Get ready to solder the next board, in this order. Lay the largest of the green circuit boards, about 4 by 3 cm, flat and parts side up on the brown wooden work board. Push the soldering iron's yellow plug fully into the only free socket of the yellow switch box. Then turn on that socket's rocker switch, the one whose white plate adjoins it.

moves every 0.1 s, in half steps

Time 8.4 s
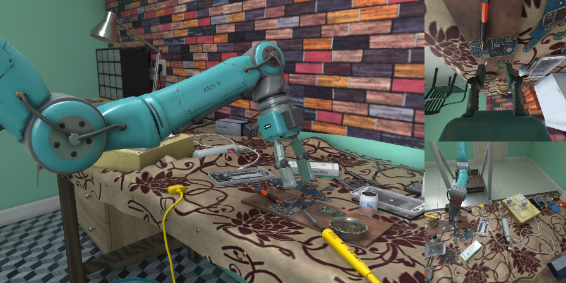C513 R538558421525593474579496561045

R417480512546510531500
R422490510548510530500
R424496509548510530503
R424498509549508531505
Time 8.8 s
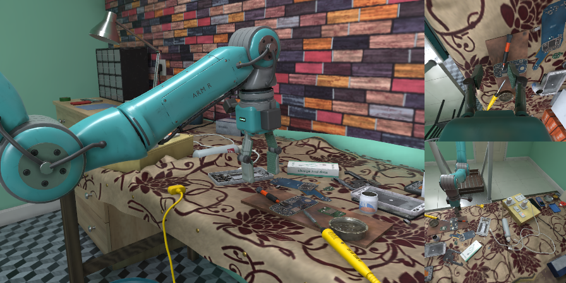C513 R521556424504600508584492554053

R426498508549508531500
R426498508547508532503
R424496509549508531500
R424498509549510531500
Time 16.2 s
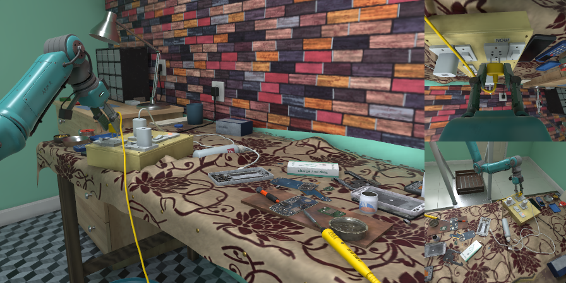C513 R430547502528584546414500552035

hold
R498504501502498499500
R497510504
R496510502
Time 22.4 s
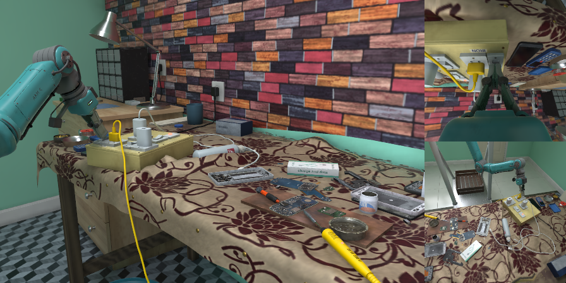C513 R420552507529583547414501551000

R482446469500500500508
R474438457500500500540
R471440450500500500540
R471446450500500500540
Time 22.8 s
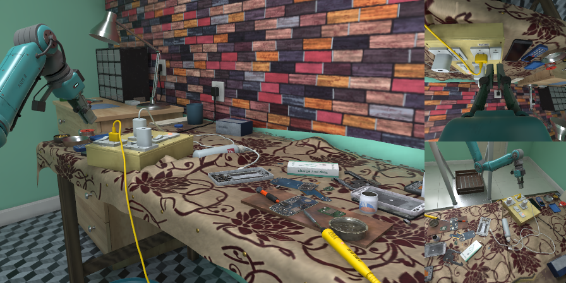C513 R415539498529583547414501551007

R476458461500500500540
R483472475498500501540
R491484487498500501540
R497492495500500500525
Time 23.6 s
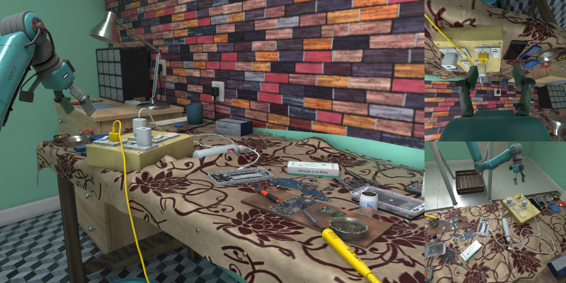C513 R412535493529584547414501551070

hold
hold
hold
hold
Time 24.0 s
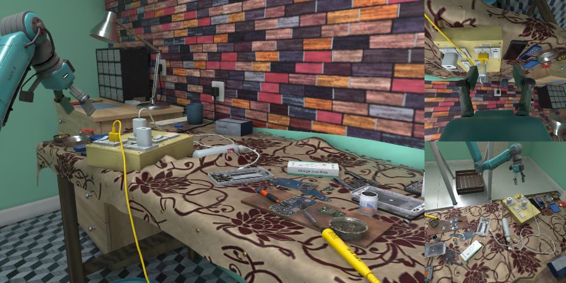C513 R412535493529584547414501551070

hold
hold
hold
hold
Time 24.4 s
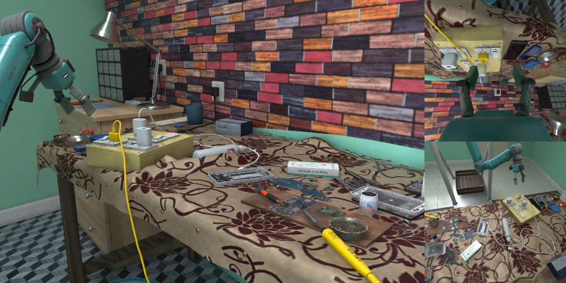C513 R412535493529584547414501551070

done
